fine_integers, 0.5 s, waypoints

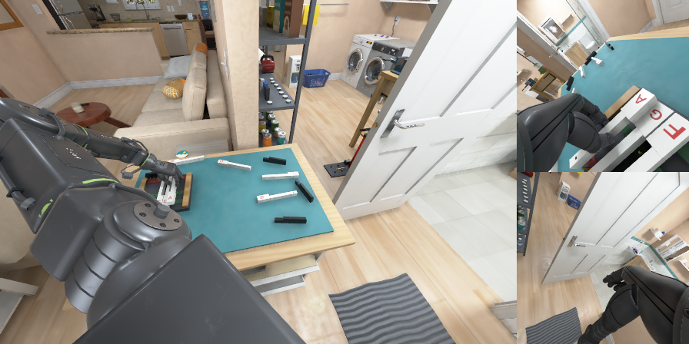R 517 -216 1413, 0 0 -100, 100 0 0, 81, tips 13 -10 103, 18 89 104, 3 90 105, -11 90 102, -24 88 86. L 220 617 889, 0 -2 -100, -76 65 -1, 7, tips 13 -28 104, 18 -48 106, 4 -48 106, -11 -48 102, -23 -43 92. Base. Head 42 46. Camera 112 56 1432, 52 46 -72, 67 -74 0
51717,-21643,141284,-22203,-22215,34,8060,1255,-1038,10328,1775,8900,10427,331,8962,10528,-1054,8991,10218,-2366,8785,8576,22001,61719,88879,13144,-28411,254,745,1289,-2795,10445,1790,-4806,10555,353,-4795,10560,-1091,-4764,10206,-2304,-4267,9154,0,0,0,7308,8021

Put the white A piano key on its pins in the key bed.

51732,-21641,141277,-22198,-22211,36,8060,1252,-1034,10329,1776,8898,10428,330,8961,10528,-1056,8989,10218,-2367,8783,8577,21985,61713,87470,13109,-28528,220,0,1090,-4496,9845,1690,-3708,10155,397,-4216,10273,-991,-4563,10106,-2300,-4268,9156,-16,11,3,7305,8019
